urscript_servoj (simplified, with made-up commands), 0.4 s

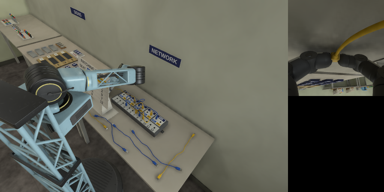R joints 31 105 64 73 -56 53 -169, 725 211 12, -23 55 -80, -96 -25 10, 8, tips 0 -18 157, 30 117 163, 0 13 159, -30 102 174. Torso joints 771. Base. Camera -250 -558 1050, 68 26 -69, 41 -91 6
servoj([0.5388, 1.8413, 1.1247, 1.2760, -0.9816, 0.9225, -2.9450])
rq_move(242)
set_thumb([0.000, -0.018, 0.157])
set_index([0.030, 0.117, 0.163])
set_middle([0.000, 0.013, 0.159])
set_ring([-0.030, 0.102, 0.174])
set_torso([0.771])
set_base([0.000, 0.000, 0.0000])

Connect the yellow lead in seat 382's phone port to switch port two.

servoj([0.5237, 1.6301, 0.9689, 1.5165, -1.1874, 0.6779, -2.3837])
rq_move(255)
set_thumb([0.000, -0.003, 0.148])
set_index([0.030, 0.104, 0.172])
set_middle([0.000, -0.011, 0.144])
set_ring([-0.030, 0.108, 0.170])
set_torso([0.773])
